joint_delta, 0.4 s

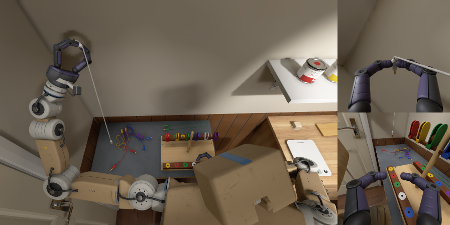R joints 58 29 -95 136 -6 -33 149, 225 91 158, 13 95 -29, 99 -14 0, 27, tips 0 -22 130, 0 22 131. L joints 121 97 -70 94 -6 30 110, 339 511 716, 65 -45 61, 55 -27 -79, 4, tips 0 12 129, 0 -9 129. Torso joints 505. Base. Camera -75 182 1012, 57 9 -82, 15 -99 0

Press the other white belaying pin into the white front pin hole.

R500500500500500500500499t500499500i500500500 L500500500500500500500496t500484491i500527476 B500500500
